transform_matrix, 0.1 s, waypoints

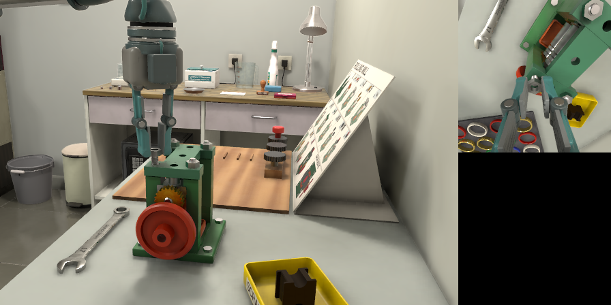R 749 -2 175, 0 0 -100, 80 60 0, 16. Base. Camera 931 -569 336, -13 95 -28, 99 14 3
matrix: -0.596 0.803 0.001 0.749 0.803 0.596 -0.003 -0.002 -0.003 -0.001 -1.000 0.175; gripper: 0.016
base: 0.000 0.000 0.000

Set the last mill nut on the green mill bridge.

matrix: -0.596 0.803 0.001 0.749 0.803 0.596 -0.003 -0.002 -0.003 -0.001 -1.000 0.168; gripper: 0.000
